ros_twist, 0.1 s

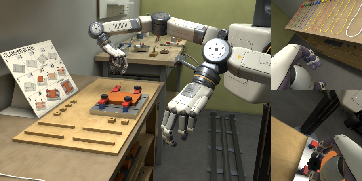R 530 -416 140, -4 1 -100, -86 52 4, 26, tips 15 26 124, 24 66 125, 6 67 125, -10 43 56, -22 42 51. L 505 412 166, 4 0 -100, -85 -53 -4, 32, tips 15 -23 124, 23 -70 126, 6 -70 125, -10 -40 66, -22 -39 59. Base. Camera 752 1081 494, -20 -94 -29, -98 20 3

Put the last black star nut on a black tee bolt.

right_twist: {linear: {x: 0.043, y: 0.119, z: 0.002}, angular: {x: 0.02, y: 0.04, z: 1.21}}
right_gripper: {position: 0.010}
right_thumb: {thumb_x: 0.000, thumb_y: 0.000, thumb_z: 0.000}
right_index: {index_x: 0.000, index_y: 0.000, index_z: 0.000}
right_middle: {middle_x: 0.000, middle_y: 0.000, middle_z: 0.000}
right_ring: {ring_x: 0.000, ring_y: 0.000, ring_z: 0.000}
right_little: {little_x: 0.000, little_y: 0.000, little_z: 0.000}
left_twist: {linear: {x: 0.000, y: 0.000, z: 0.000}, angular: {x: 0.00, y: 0.00, z: 0.00}}
left_gripper: {position: 0.032}
left_thumb: {thumb_x: 0.000, thumb_y: 0.000, thumb_z: 0.000}
left_index: {index_x: 0.000, index_y: 0.000, index_z: 0.000}
left_middle: {middle_x: 0.000, middle_y: 0.000, middle_z: 0.000}
left_ring: {ring_x: 0.000, ring_y: 0.000, ring_z: 0.000}
left_little: {little_x: 0.000, little_y: 0.000, little_z: 0.000}
cmd_vel: {linear: {x: 0.000, y: 0.000}, angular: {z: 0.00}}
